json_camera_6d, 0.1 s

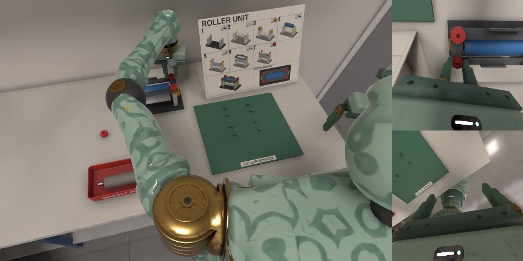R 424 -4 612, -1 53 85, 99 14 -8, 110. L -95 -211 845, -1 52 85, -100 0 -1, 24. Base. Camera 1584, 0 -53 -85
{"right": {"position": [0.424, -0.004, 0.612], "rotation": [0.160, -0.837, 0.524, 0.987, 0.141, -0.077], "gripper": 0.110}, "left": {"position": [-0.095, -0.211, 0.845], "rotation": [0.002, 0.854, -0.521, -1.000, -0.005, -0.011], "gripper": 0.024}, "base": [0.000, 0.000, 0.000]}

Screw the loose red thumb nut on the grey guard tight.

{"right": {"position": [0.424, -0.003, 0.612], "rotation": [0.160, -0.837, 0.524, 0.987, 0.140, -0.077], "gripper": 0.110}, "left": {"position": [-0.096, -0.210, 0.845], "rotation": [-0.454, 0.755, -0.473, -0.891, -0.393, 0.229], "gripper": 0.000}, "base": [0.000, 0.000, 0.000]}
